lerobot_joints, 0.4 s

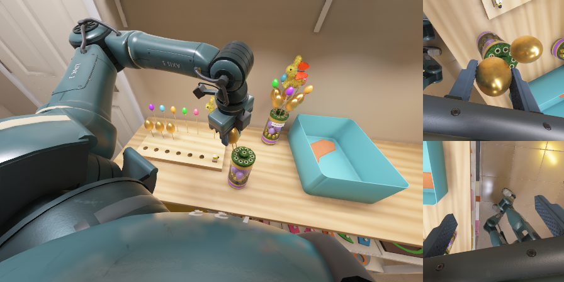R joints 154 57 -132 90 -59 106 -111, 410 -378 484, -1 0 -100, -70 -72 1, 110. L joints 111 53 -97 132 -88 88 -20, 369 183 312, 23 3 -97, 96 -16 22, 44. Torso joints 431. Base. Head 37 46. Camera 94 48 600, 56 42 -72, 60 -80 0
{"right_j1.pos": 153.9, "right_j2.pos": 56.7, "right_j3.pos": -132.3, "right_j4.pos": 89.6, "right_j5.pos": -59.4, "right_j6.pos": 105.6, "right_j7.pos": -111.3, "right_grip.pos": 100, "left_j1.pos": 110.9, "left_j2.pos": 53.2, "left_j3.pos": -97.3, "left_j4.pos": 132.3, "left_j5.pos": -88.0, "left_j6.pos": 88.0, "left_j7.pos": -20.4, "left_grip.pos": 40, "t1.pos": 430.6, "forward.pos": 0.0, "left.pos": 0.0, "turn_left.pos": 0.0, "pan.pos": 37.0, "tilt.pos": 45.9}

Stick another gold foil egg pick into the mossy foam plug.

{"right_j1.pos": 153.9, "right_j2.pos": 56.7, "right_j3.pos": -132.3, "right_j4.pos": 89.5, "right_j5.pos": -59.4, "right_j6.pos": 105.6, "right_j7.pos": -111.3, "right_grip.pos": 100, "left_j1.pos": 110.8, "left_j2.pos": 52.0, "left_j3.pos": -97.9, "left_j4.pos": 132.5, "left_j5.pos": -88.6, "left_j6.pos": 87.0, "left_j7.pos": -18.9, "left_grip.pos": 36, "t1.pos": 430.7, "forward.pos": -0.1, "left.pos": -0.1, "turn_left.pos": 0.0, "pan.pos": 37.0, "tilt.pos": 45.9}
